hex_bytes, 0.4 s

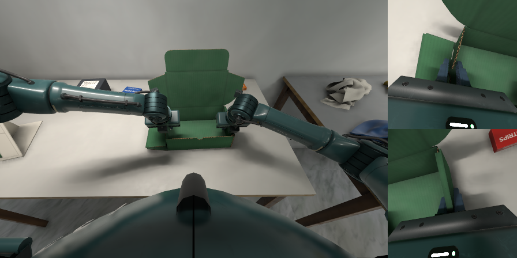R 134 452 411, -3 89 46, 100 0 5, 9. L -105 434 397, -2 88 48, 100 -1 5, 18. Base. Head 0 49. Camera 475, 0 75 66, 100 0 0

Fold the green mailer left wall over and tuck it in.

800800800800800800EE48FC80861E7FF7F3800882800800800800800
